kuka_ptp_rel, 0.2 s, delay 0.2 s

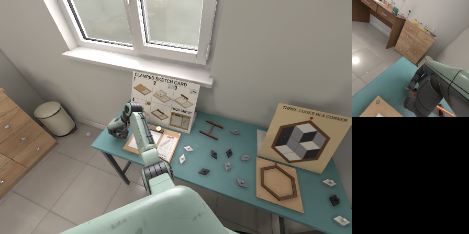R joints -92 39 65 31 -83 -49, -62 664 759, -5 -7 -100, -81 58 0, 0, tips 23 43 129, 25 65 131, 8 54 76, -13 52 68. Torso joints 521. Base. Head 68 48. Camera 59 73 1500, 25 62 -74, 93 -37 0

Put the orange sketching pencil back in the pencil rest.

GRIP(9.1)
SET_thumb({thumb_x -0.2, thumb_y 2.7, thumb_z -1.9})
SET_middle({middle_x 0.0, middle_y 0.6, middle_z 4.1})
SET_ring({ring_x 0.1, ring_y -1.3, ring_z 3.2})
